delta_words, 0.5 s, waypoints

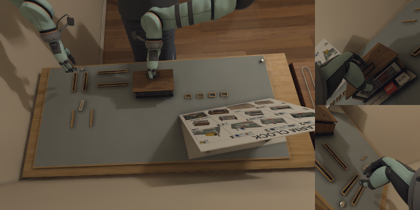R -381 544 327, 0 100 1, 14 1 -99, 16, tips 13 25 105, 18 54 105, 3 54 105. L -53 589 301, -6 99 -14, -5 14 99, 19, tips 13 -18 91, 14 -60 92, 6 -38 52. Base. Camera 682, -5 96 26, 100 5 0

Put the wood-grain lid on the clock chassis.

R open 1t499500500i500500500m500499500 L down 3 tipnear 1 close 15t500493498i501508497m500500500 B500500500
